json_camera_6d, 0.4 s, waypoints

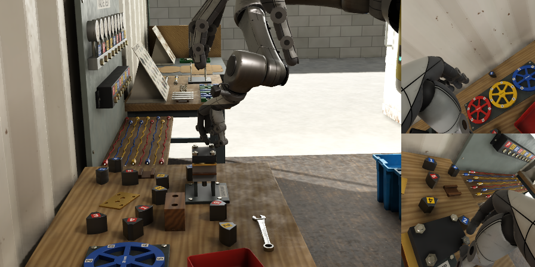R 30 29 1376, 2 97 25, -61 -19 77, 10, tips 17 32 122, 18 69 124, 7 47 80, -11 44 71. L 61 -104 727, 2 97 25, 100 -2 1, 104, tips 9 10 133, 25 -112 135, 6 -113 135, -11 -113 131. Base. Camera 1349, -2 -97 -25
{"right": {"position": [0.030, 0.029, 1.376], "rotation": [-0.796, 0.170, -0.581, -0.605, -0.186, 0.774], "gripper": 0.010, "thumb": [0.017, 0.032, 0.122], "index": [0.018, 0.069, 0.124], "middle": [0.007, 0.047, 0.080], "ring": [-0.011, 0.044, 0.071]}, "left": {"position": [0.061, -0.104, 0.727], "rotation": [-0.018, -0.251, 0.968, 1.000, -0.025, 0.012], "gripper": 0.104, "thumb": [0.009, 0.010, 0.133], "index": [0.025, -0.112, 0.135], "middle": [0.006, -0.113, 0.135], "ring": [-0.011, -0.113, 0.131]}, "base": [0.000, 0.000, 0.000]}

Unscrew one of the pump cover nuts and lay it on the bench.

{"right": {"position": [0.029, 0.029, 1.376], "rotation": [-0.779, 0.168, -0.604, -0.626, -0.184, 0.758], "gripper": 0.003, "thumb": [0.018, 0.037, 0.122], "index": [0.018, 0.064, 0.124], "middle": [0.007, 0.047, 0.080], "ring": [-0.011, 0.044, 0.070]}, "left": {"position": [0.061, -0.104, 0.727], "rotation": [-0.018, -0.250, 0.968, 1.000, -0.025, 0.012], "gripper": 0.104, "thumb": [0.009, 0.010, 0.133], "index": [0.025, -0.112, 0.135], "middle": [0.006, -0.113, 0.135], "ring": [-0.011, -0.113, 0.131]}, "base": [0.000, 0.000, 0.000]}
